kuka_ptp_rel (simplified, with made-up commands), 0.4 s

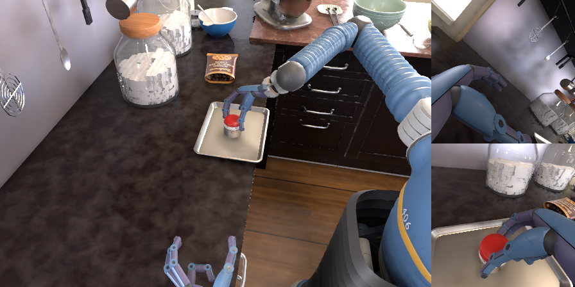R joints 109 77 -93 142 53 -79 120, 585 -302 56, 34 39 -86, 76 -65 0, 63, tips 15 3 143, 24 81 143, 6 80 143, -9 35 57. L joints 17 24 9 141 58 -55 83, 569 188 122, 26 -96 5, -96 -26 0, 98, tips 15 15 141, 24 -98 142, 6 -98 142, -9 -31 70. Torso joints 241. Camera 474 521 745, 15 -71 -69, -98 -21 0

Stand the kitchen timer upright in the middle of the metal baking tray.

R: PTP_REL {A1 -0.16, A2 0.02, A3 -0.05, A4 -0.03, A5 -0.17, A6 0.12, A7 0.01}
R: GRIP(66.8)
R: SET_thumb({thumb_x 0.7, thumb_y -6.3, thumb_z -0.9})
R: SET_index({index_x 0.4, index_y 4.9, index_z 0.5})
R: SET_middle({middle_x 0.1, middle_y 5.8, middle_z 0.5})
L: PTP_REL {A1 0.12, A2 -0.08, A3 -0.17, A4 -0.07, A5 -0.21, A6 -0.02, A7 0.04}
L: GRIP(98.2)
